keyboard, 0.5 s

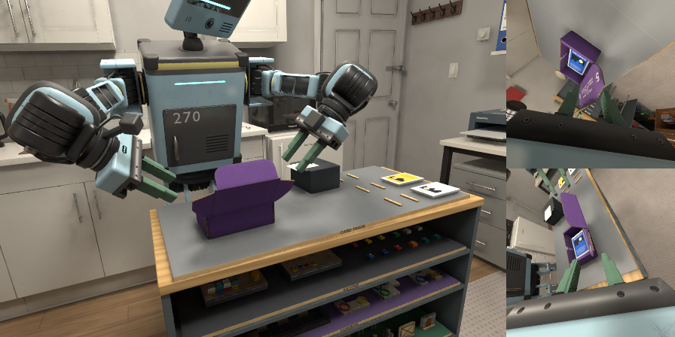R -166 174 516, 59 64 48, 23 44 -87, 40. L 84 175 650, -65 75 -12, 52 33 -79, 40. Base. Camera 343, -2 28 96, 100 5 0

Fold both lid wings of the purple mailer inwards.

R> d13 f14 w9 L> d19 f7 s7 i1 q2 j7
